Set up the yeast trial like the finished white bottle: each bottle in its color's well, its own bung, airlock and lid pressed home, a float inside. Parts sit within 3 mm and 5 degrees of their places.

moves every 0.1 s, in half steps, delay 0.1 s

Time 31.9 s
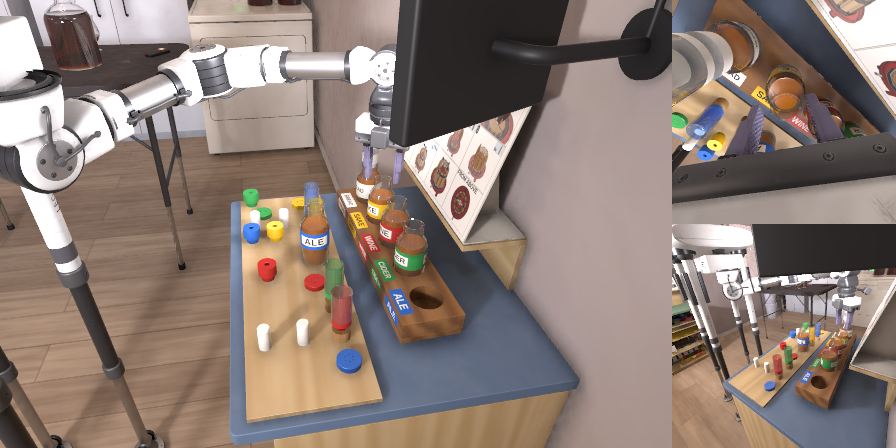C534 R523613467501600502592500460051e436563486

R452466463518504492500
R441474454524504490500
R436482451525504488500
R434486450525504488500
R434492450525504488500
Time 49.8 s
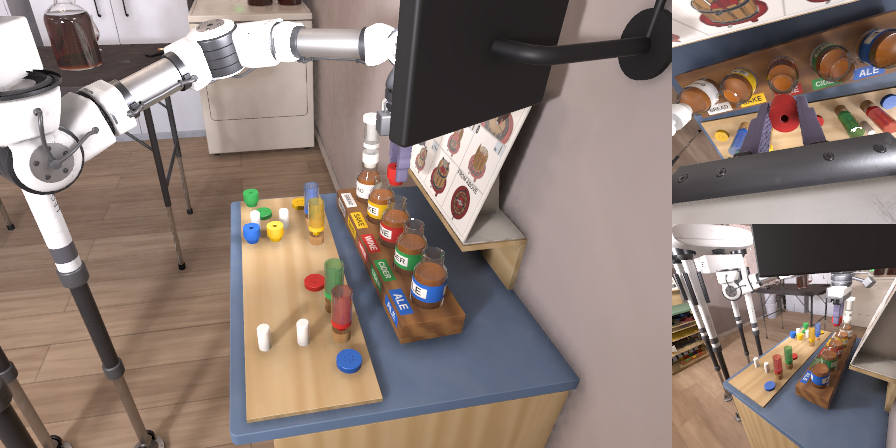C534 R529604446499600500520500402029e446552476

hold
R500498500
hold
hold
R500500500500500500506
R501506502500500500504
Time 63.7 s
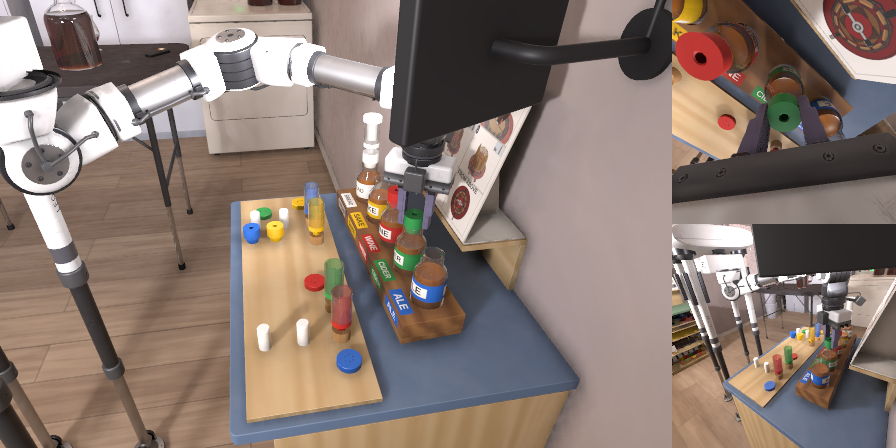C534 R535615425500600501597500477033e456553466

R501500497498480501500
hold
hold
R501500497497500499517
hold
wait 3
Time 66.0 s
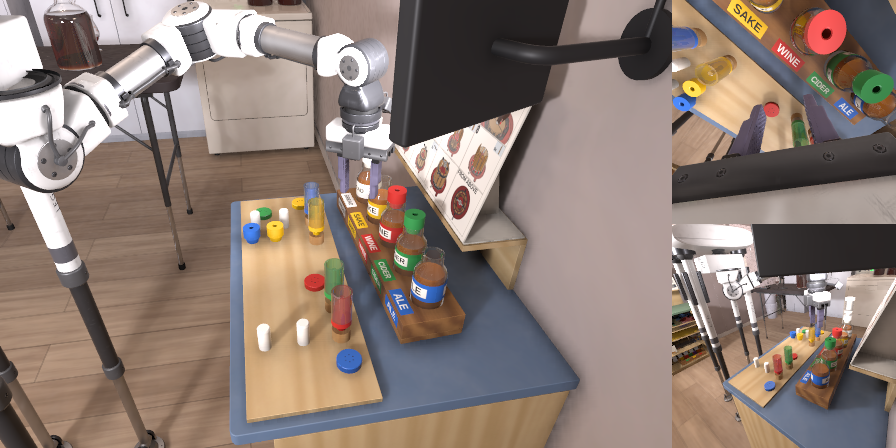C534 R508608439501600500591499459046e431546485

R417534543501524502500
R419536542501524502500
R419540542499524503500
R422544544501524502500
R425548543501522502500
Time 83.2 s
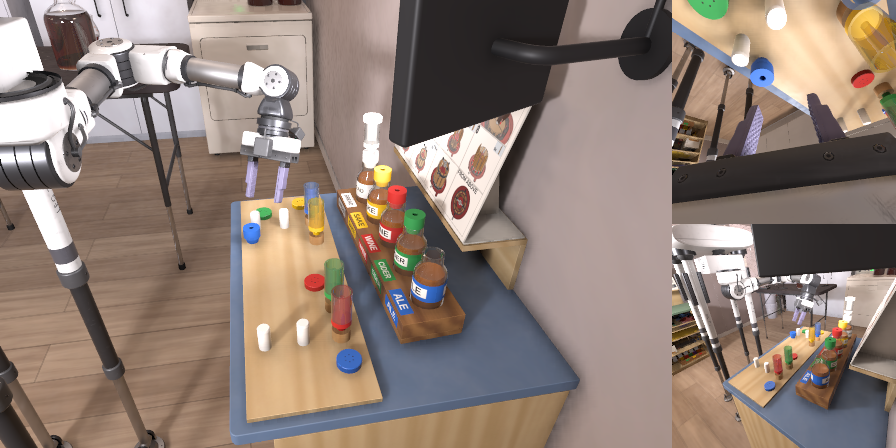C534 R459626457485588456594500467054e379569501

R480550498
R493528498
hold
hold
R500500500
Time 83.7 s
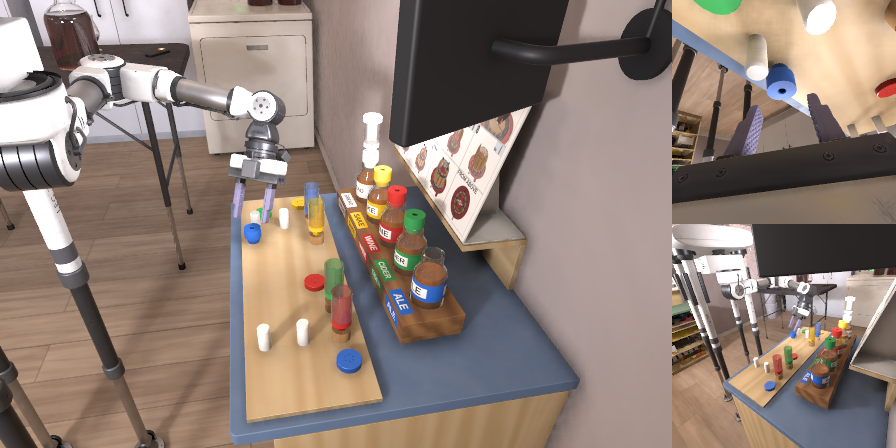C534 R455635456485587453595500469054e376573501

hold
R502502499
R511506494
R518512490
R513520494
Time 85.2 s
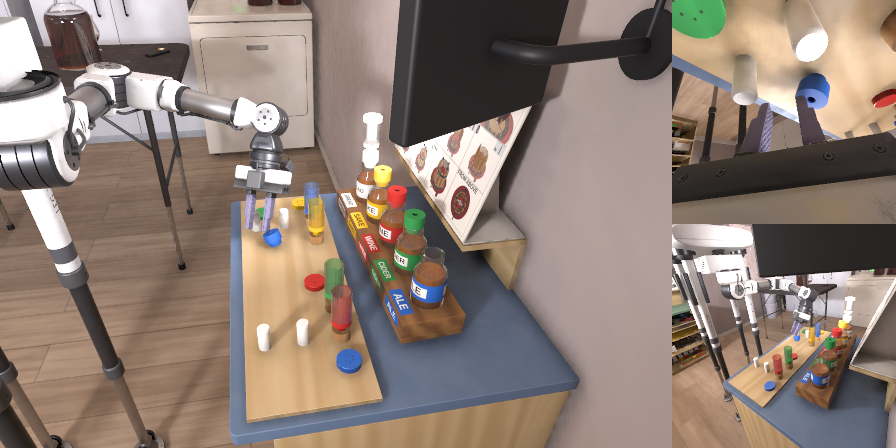C534 R457641456487587452595497469029e378578501

hold
hold
hold
R502502499500500500500
hold
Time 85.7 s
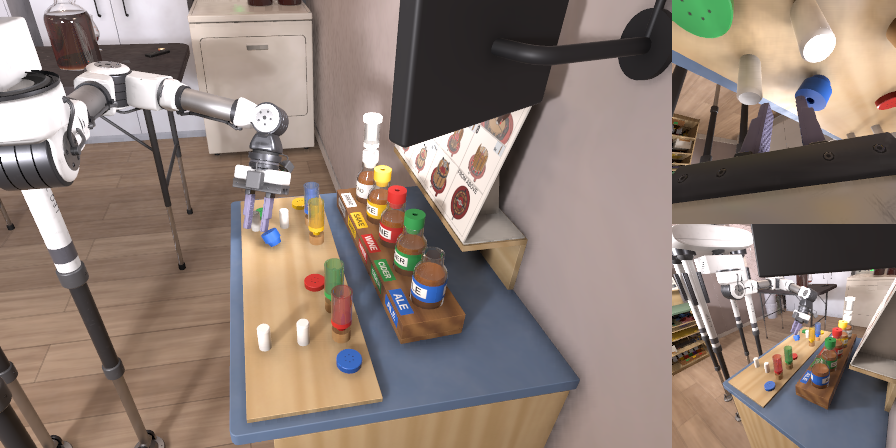C534 R457641456486587452595498469029e378577501

hold
hold
hold
hold
R500500500500500500500
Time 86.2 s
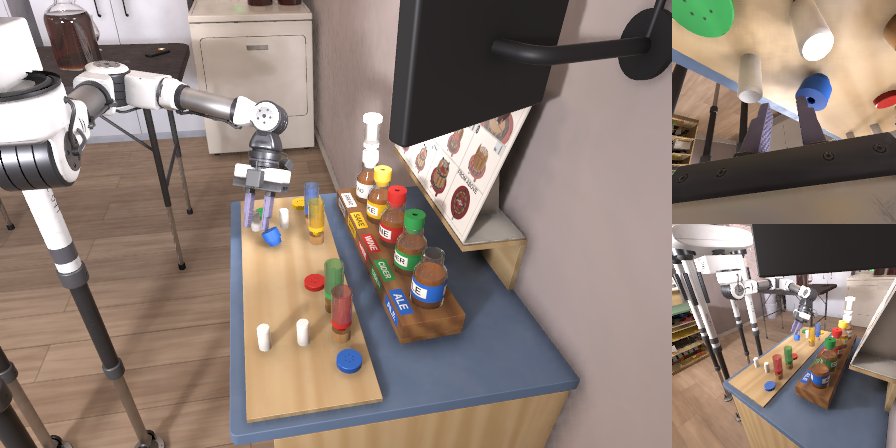C534 R457640456487587452595498470029e378577501

hold
hold
hold
R500500500
hold
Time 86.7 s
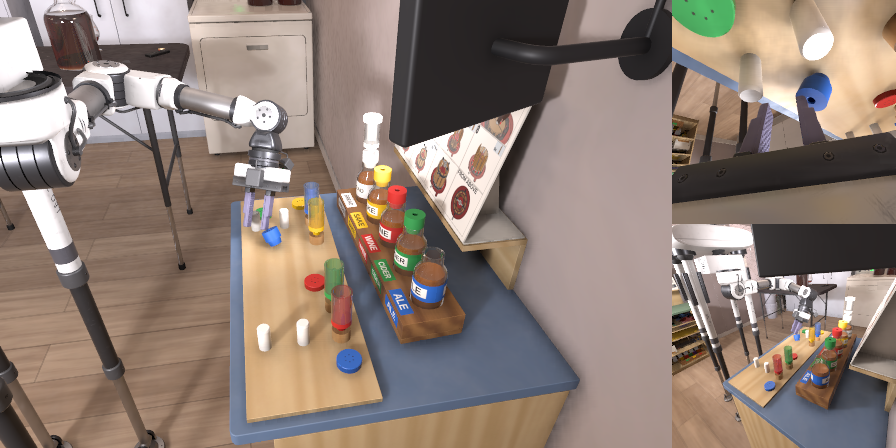C534 R457640456487587452595498470029e378577501

hold
hold
hold
R500502500500500500524
hold
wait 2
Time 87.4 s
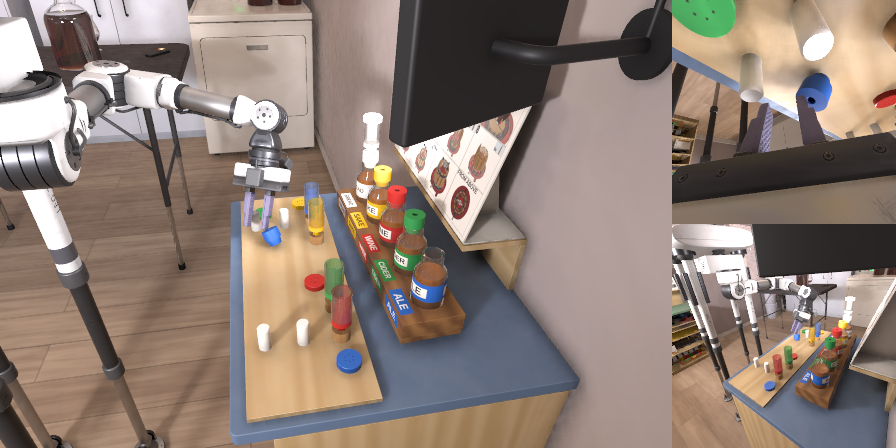C534 R457640457487587452595498470042e377577501

hold
hold
R501502496501500504500
R503498489502502506500
R503488489
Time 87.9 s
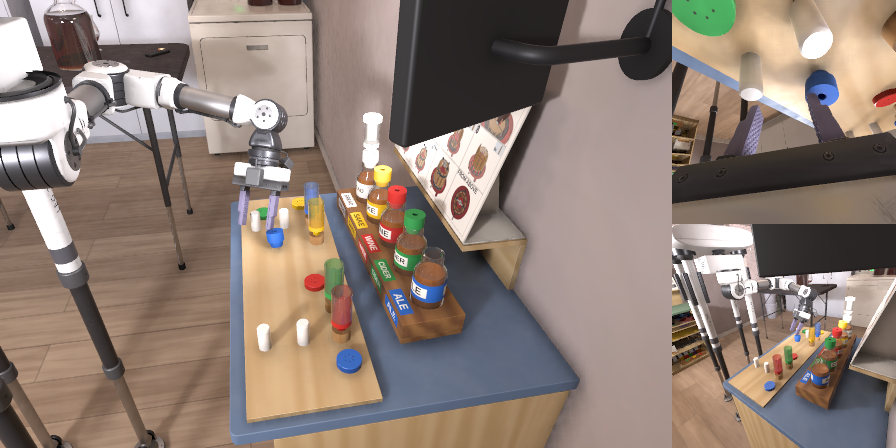C534 R457639456486587453595499470053e379576501

R500474494
R499472498
hold
hold
hold
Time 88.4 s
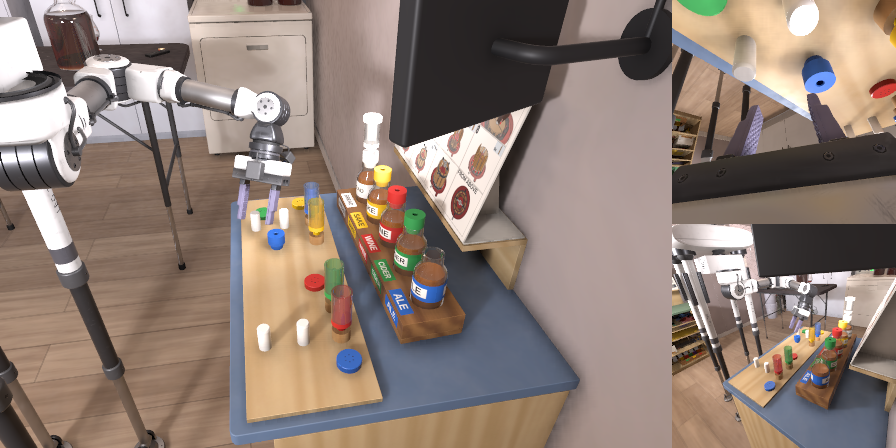C534 R457635455485587453595500469053e379574501

R500500500
R500500500498498501500
R506498498496488501500
R513498496494478502500
R517496495494470502500
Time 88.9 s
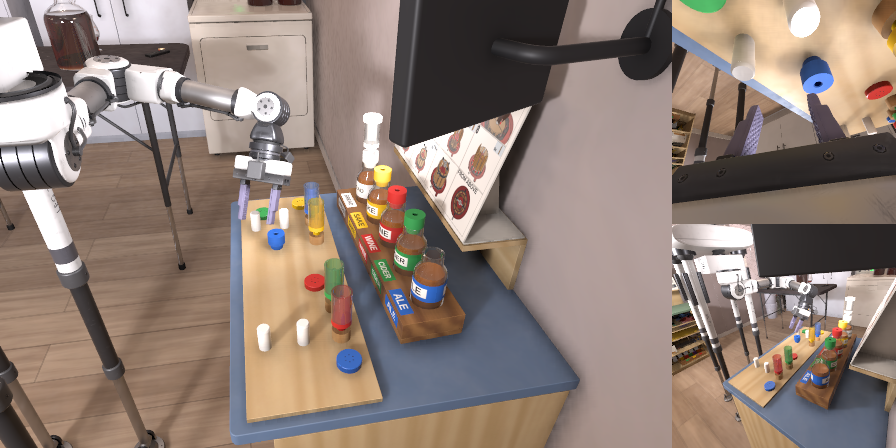C534 R458635454488586450597500477053e379574501

R519496494492466501500
R520494491490466501500
R521494493490466501500
R521496493491464499500
R521496493491464499500
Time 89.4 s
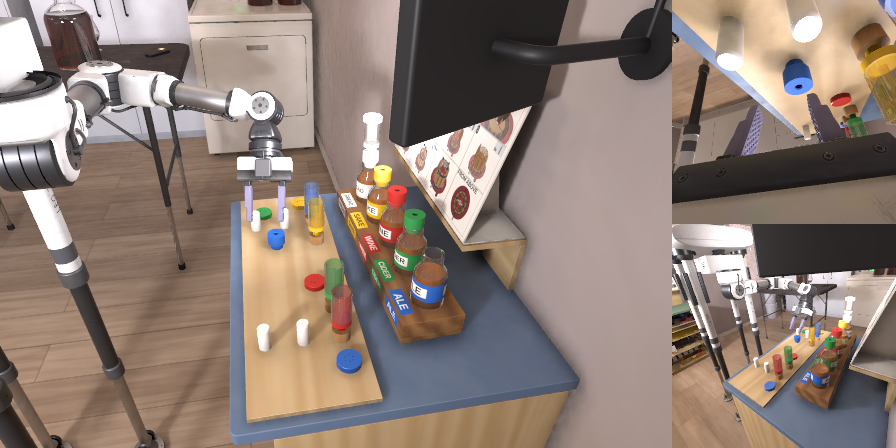C534 R464633452505581442600500510053e373577501

R521498493491466499500
R521500493492468496500
R515506495493472498500
R511512496495480497500
R506510498497490499500
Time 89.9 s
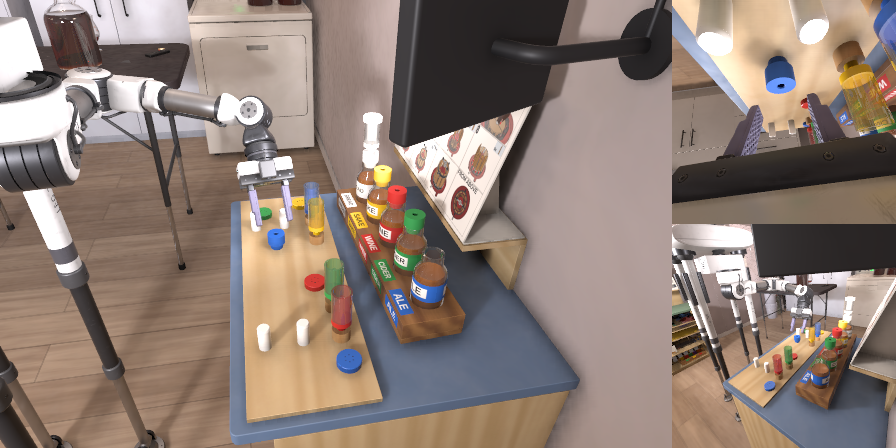C534 R469634451523577440593500536053e368580499

hold
R500500500
hold
R500502500
R501514497
R503526495
R501538497
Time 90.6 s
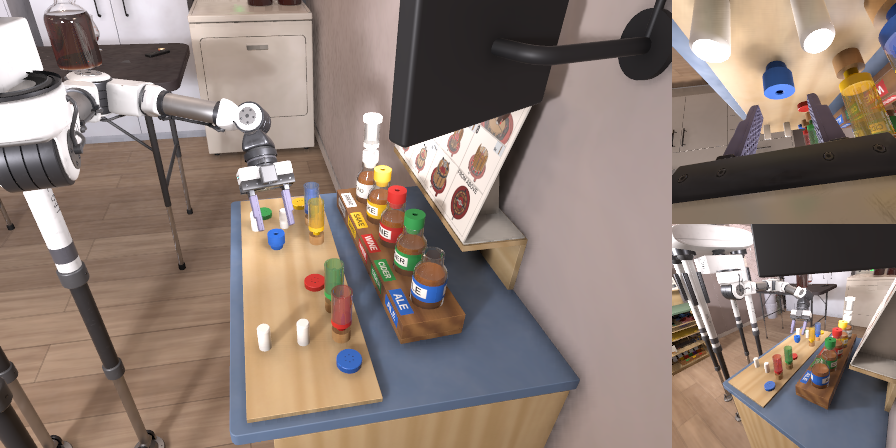C534 R469637450524577440593501537053e368582499

R500542500
R500530500
hold
hold
R500500500502500499476
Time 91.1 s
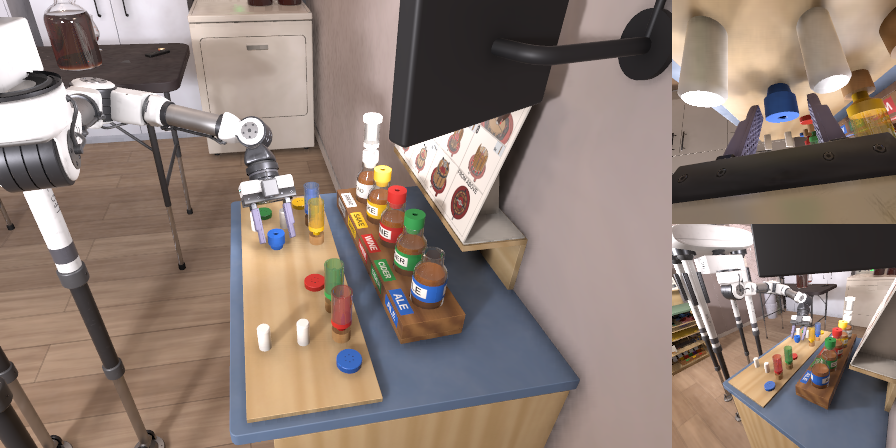C534 R469643450524576440593500537053e368585499

hold
hold
hold
hold
hold
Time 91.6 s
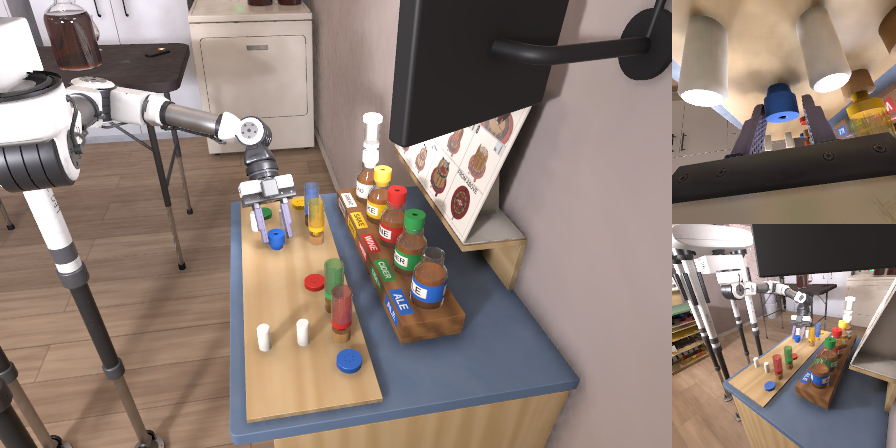C534 R469643450524577441593500537033e368585499

hold
hold
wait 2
R500472500500500500497
R501444497
R510428491
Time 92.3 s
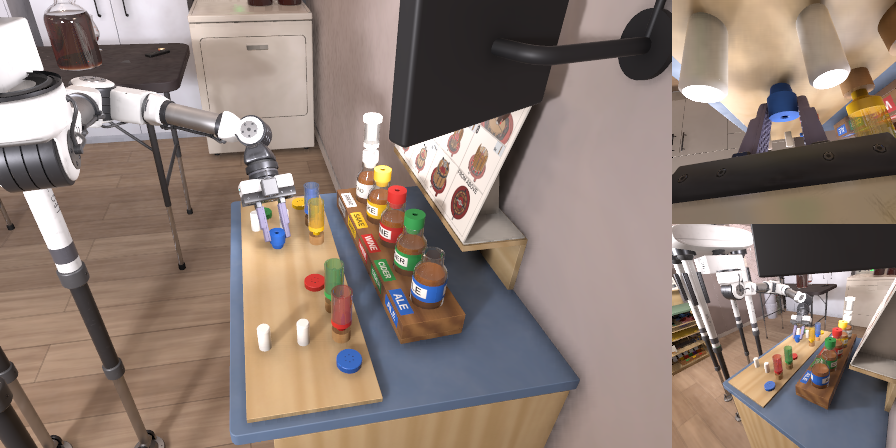C534 R470639450524577441593500537031e368582499

R524422482
R544428467498504501500
R562440451497506499497
R572450444499506498497
R576458440500504500500
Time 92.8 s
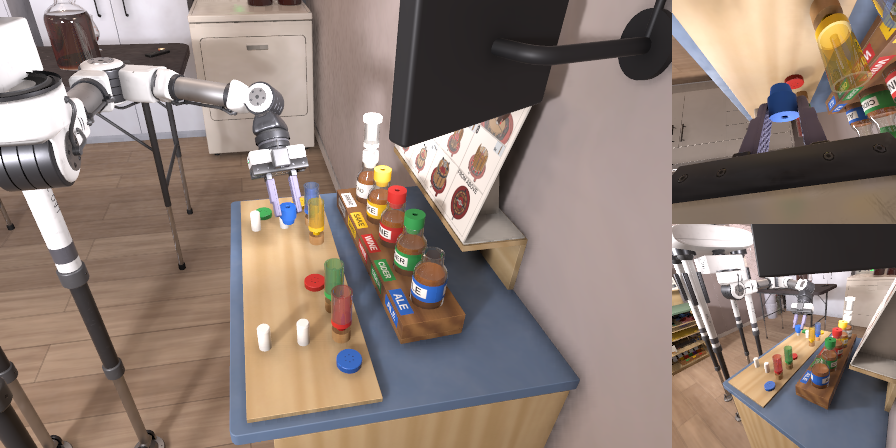C534 R480621442522577440594500535030e384573501

R577464440500504500497e599474496
R577468440499506498500e599474488
R577468440499506498500
R577468440498506501497
R579466439498504501500
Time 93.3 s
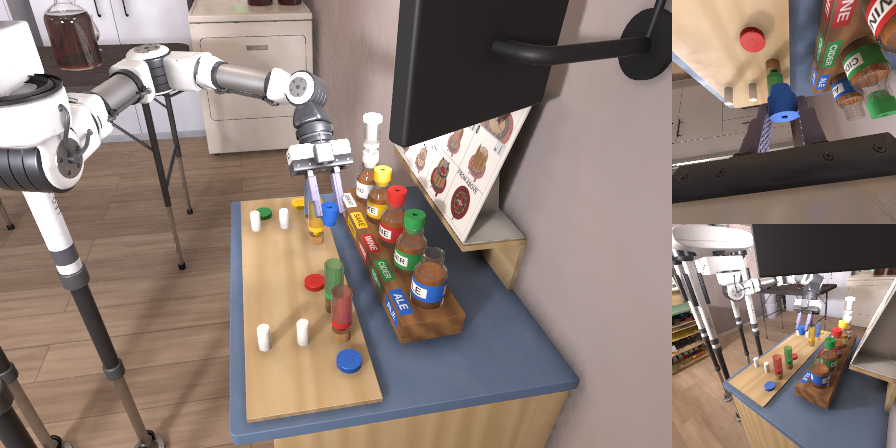C534 R502612426519577439596500530030e412567497

R577470440499504498500
R577470440499506498500
R577470440499506498500
R577472440499504498500
R576474440500504500500
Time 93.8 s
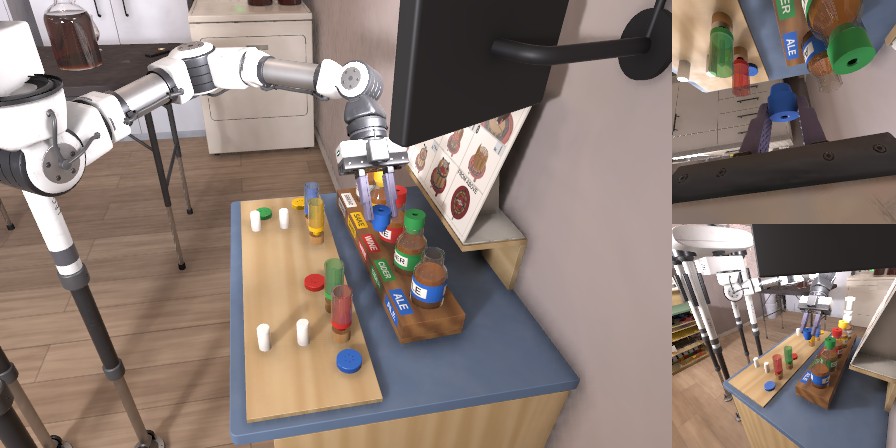C534 R523603410515576437597500524030e437563485

R570482444500504500500
R561496453499504498500
R540518473
R517534488
R506526498
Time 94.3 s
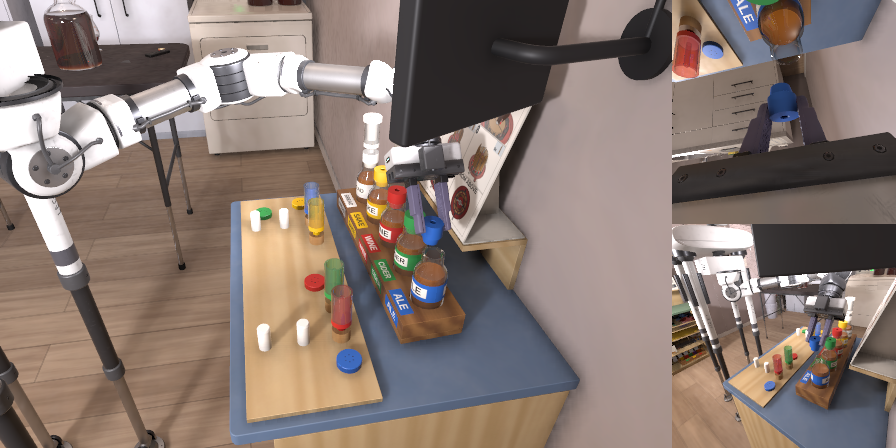C534 R539603398513576437598500521030e451565474

hold
hold
R498500501
R499500503502500499494
R504502513
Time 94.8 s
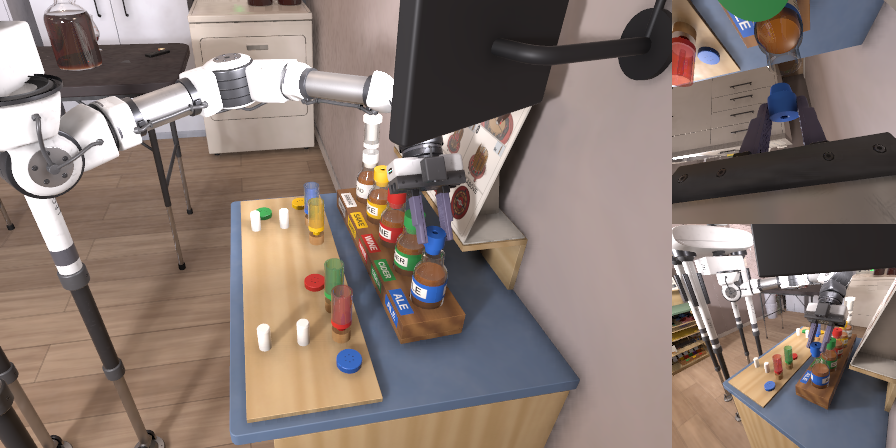C534 R539606398514576437598500521030e451566474

R509506522
R509512520
R504516513
R502522508500500500504
R501524502
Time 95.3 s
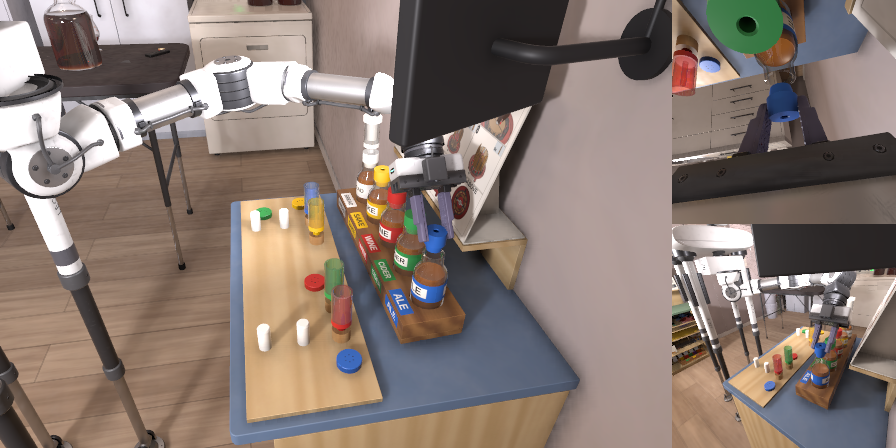C534 R540608402514577437598500521032e451568475

R502522499500500500504
R500516500500498500500
R500508500500486500500
R500502500500472500500
R500500500500464500500
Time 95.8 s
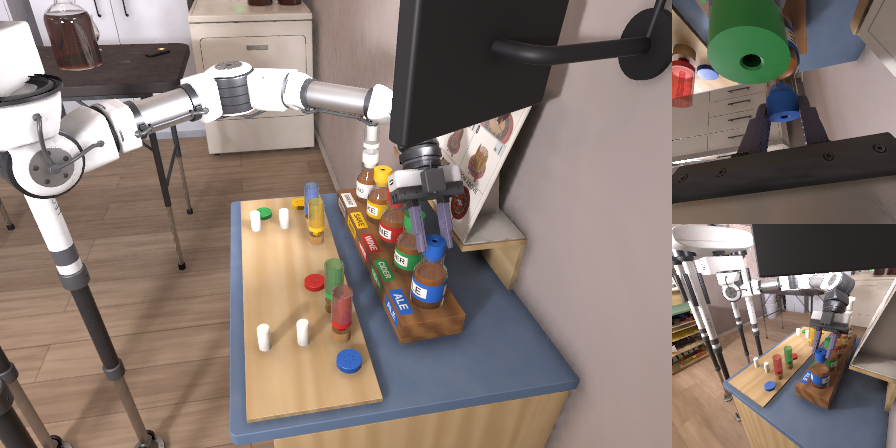C534 R541613402518577438596500528033e448568477

R502498499498462501504
R503500501500464500500
R502498499500464500500
R503498501502464499500
R503498501502464499500
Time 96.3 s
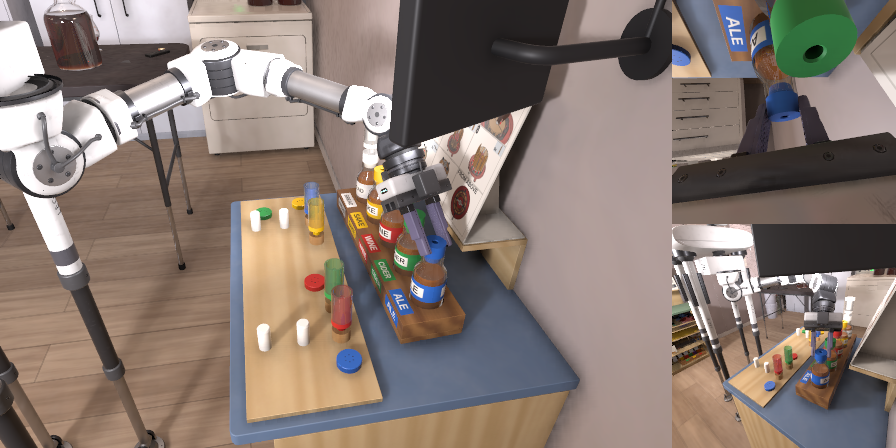C534 R541613402538576448580500559033e443557479

R503498501500464500500
R500498500500464500500e494438481
R500498500500464500500e496448480
R500498500500464500500e500460479
R501498502500464500500e503472482
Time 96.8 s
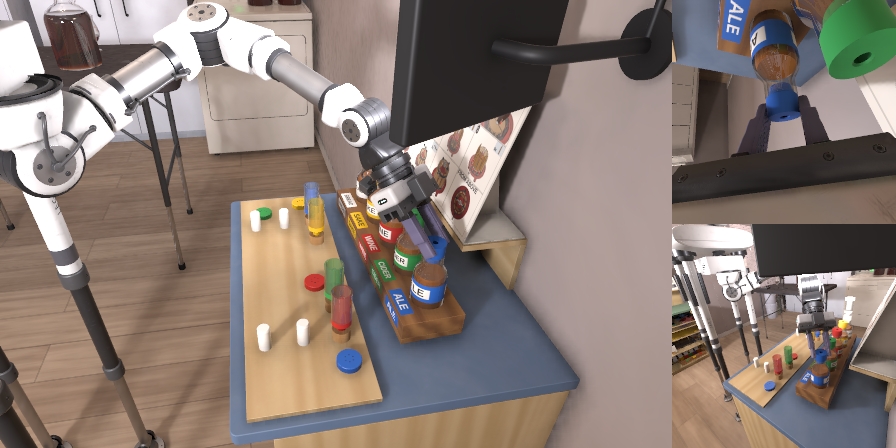C534 R541613402554576464556500583033e441542475

R501498502498464501500e508484485
R501498502498462501500e512498490
R500500500500464500500e515514493
R502514499500478500500e516534503
R500528500e511550515
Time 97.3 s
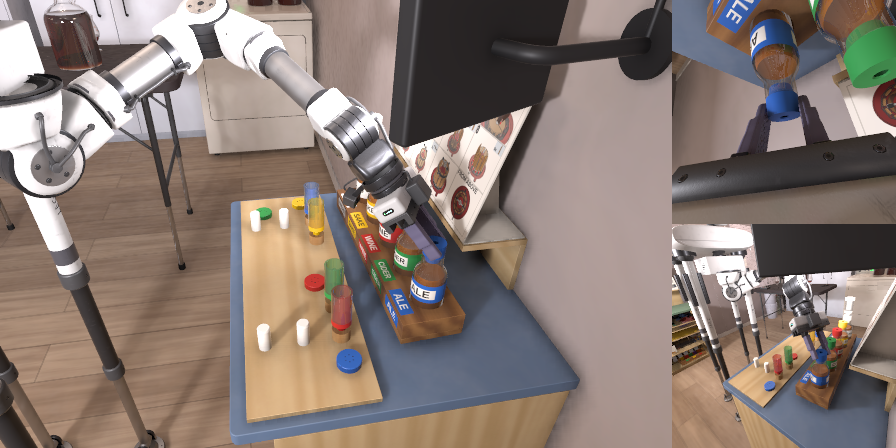C534 R541613403562577483527499596033e444543473

R501538502e509552516
R503544501e508546512
hold
R502544499
hold
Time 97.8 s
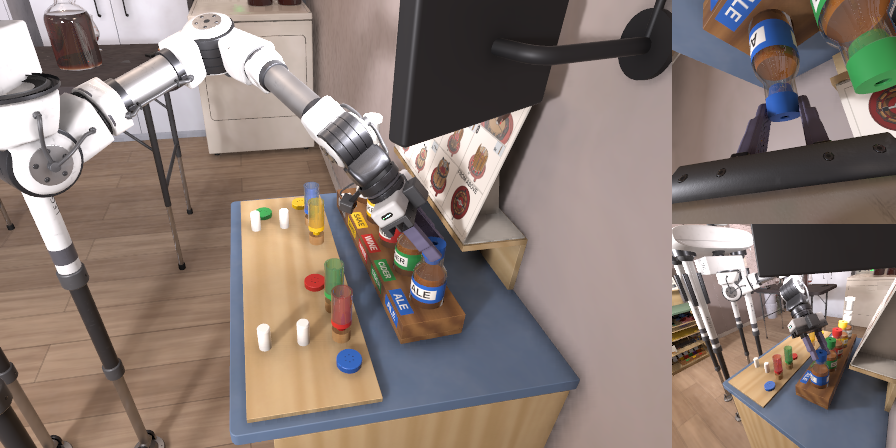C534 R541614403565574483527499596033e444550476

hold
R501522502499498504500
R499504504499500503500
R499500503499514503500
R498500501501528502500
R498500501500534500500
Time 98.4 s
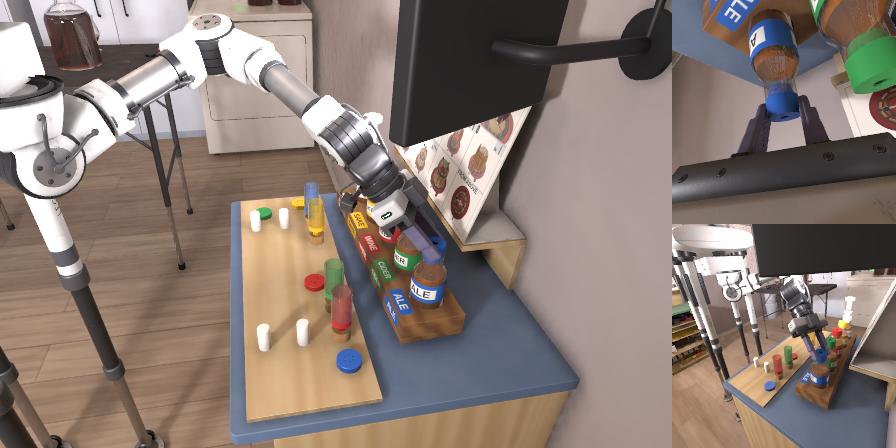C534 R541614403563575478533500594033e442551478

R500500500500536500500
R501502502500536500500
R501502502500534500500
R499502503502536499500
R498502501502534499500
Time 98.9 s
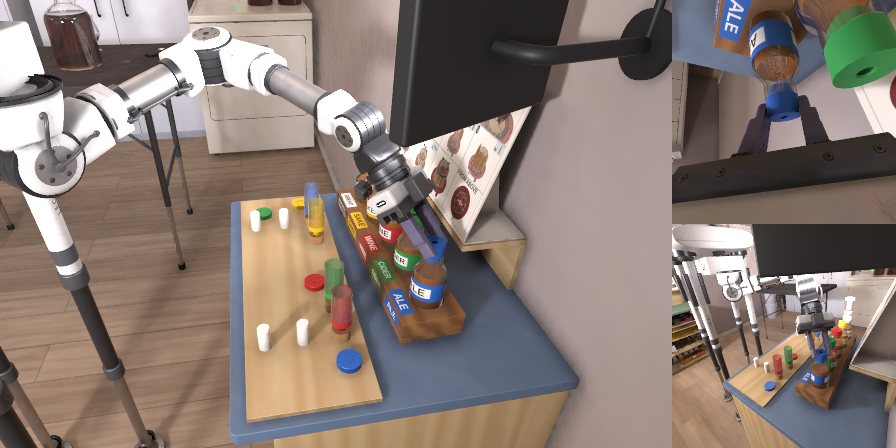C534 R541613403552574458562500579033e441560482

R500502500500520500500
R501502502502508499500
hold
hold
R501502502502508499500
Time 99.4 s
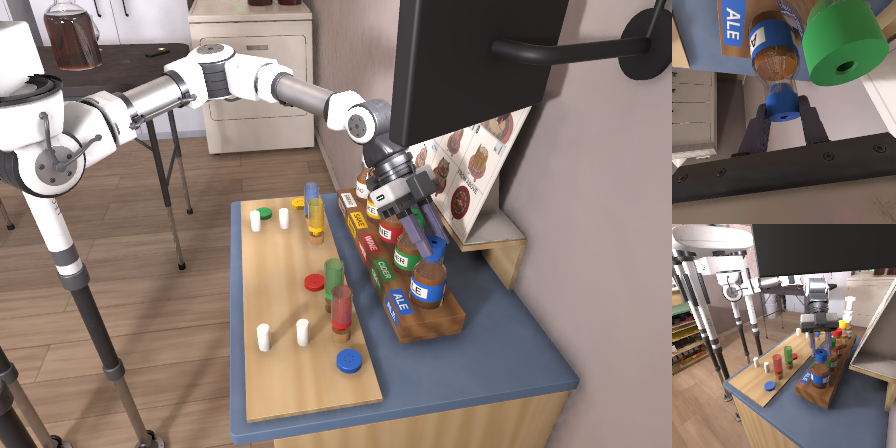C534 R541613403547574452572500570033e441564482

R501502502502514499500
R501502502502510499500
R501502502502504499500
hold
hold
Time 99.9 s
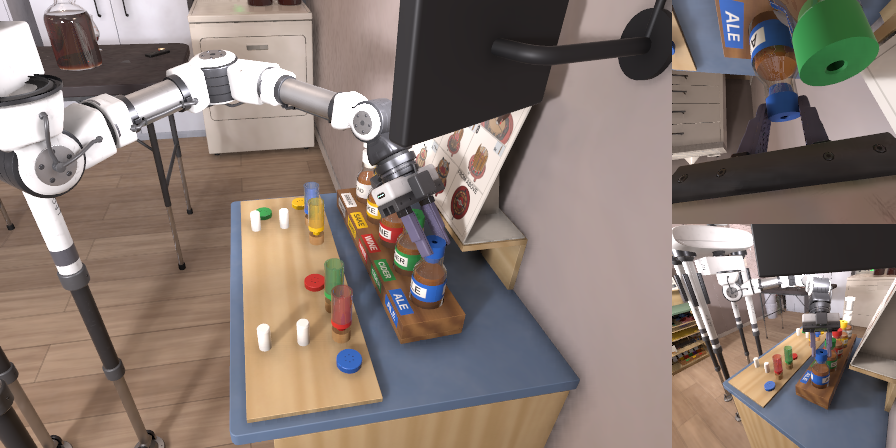C534 R541613403543574449576500565033e442567482

R501502502502500499517
hold
hold
hold
hold
hold
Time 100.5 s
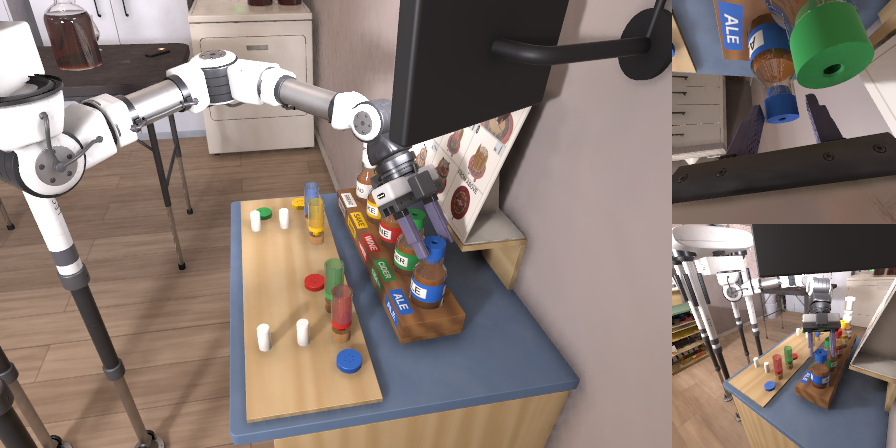C534 R541613403543574449576500565050e442566482

hold
hold
R498474501
R494450506500502500503
R479452528500504500500
R463468549500506500500
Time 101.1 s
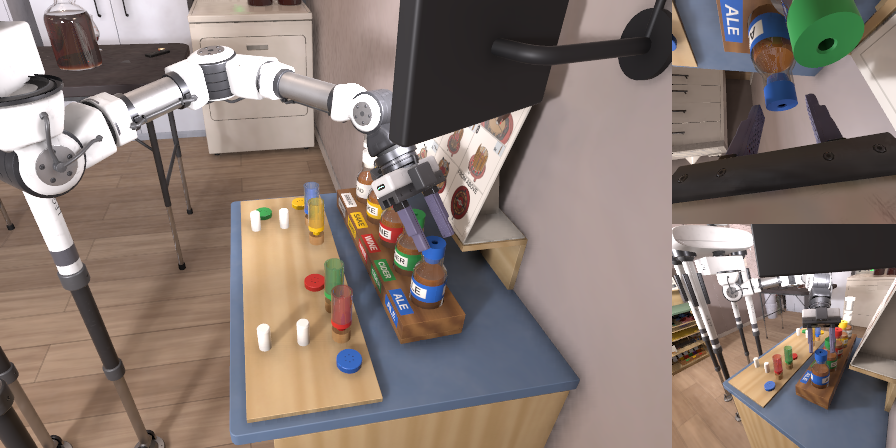C534 R540607404543575449577500564050e439564484

R450484568500508500500
R443494577501510502500
R440500582501512502500
R438506583501512502500
R438508583503510501500
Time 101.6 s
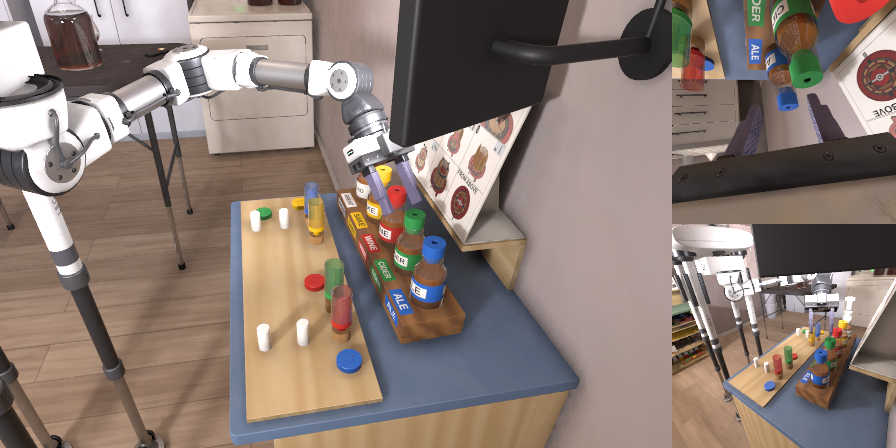C534 R525604424538575446582500557053e421568495

R439510580503510501500
R440510582501512502500
R440512582501512502500
R440514582501510502500
R439514580501510502500e439514513
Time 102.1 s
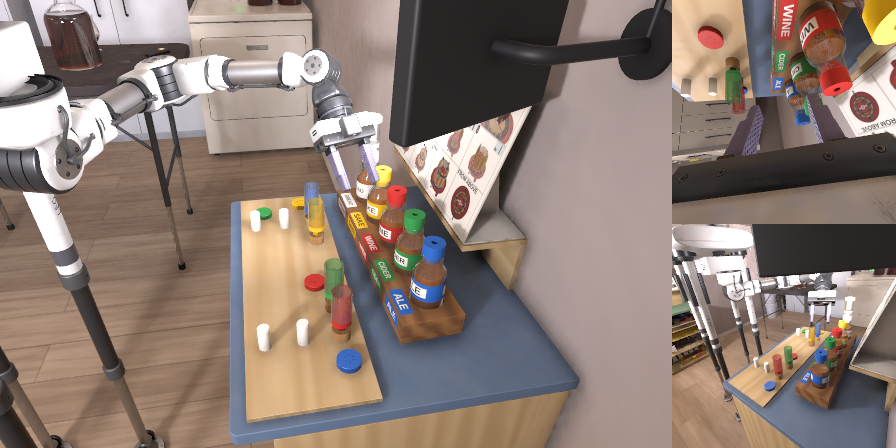C534 R508606446532576443587499549053e402575500

R439516580501512502500
R439520580503512501500
R441526579503510501500
R446530574501508502500
R459536555501506502500
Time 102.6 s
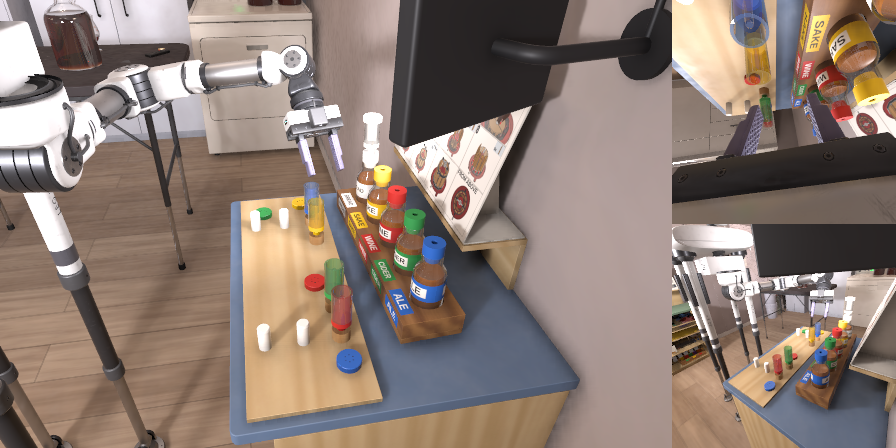C534 R492612468526576441592500540053e387581501

R475538533500504500500
R490526514
hold
R500502500503500501500
R500500500
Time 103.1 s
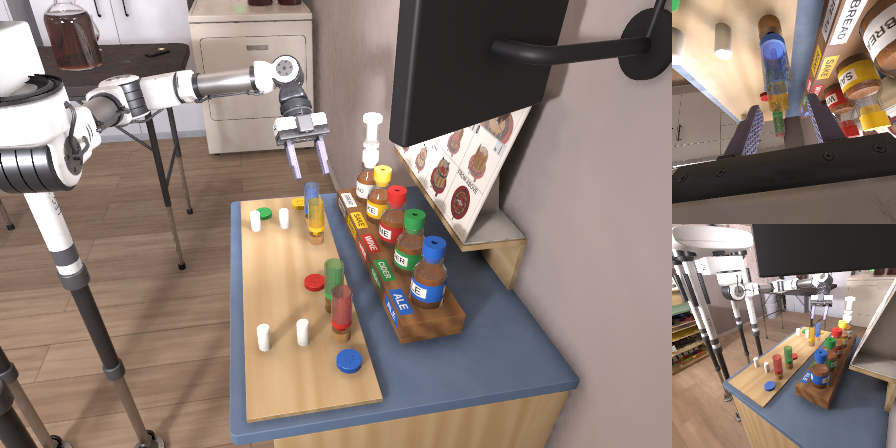C534 R487618474525576440593500538053e385584501

R500502500
R501514497
R503532497
R501548497
R500552500
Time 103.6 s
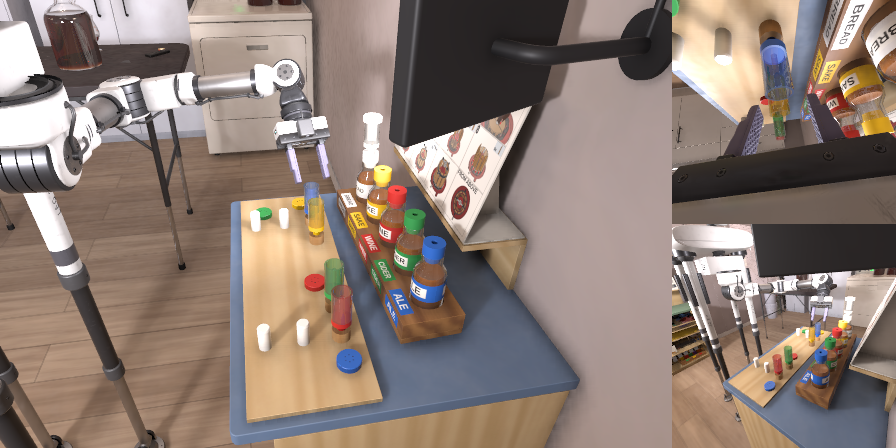C534 R487623473524577441593500538053e385587501

R500534500
R500512500
hold
R500500500500500500477
hold
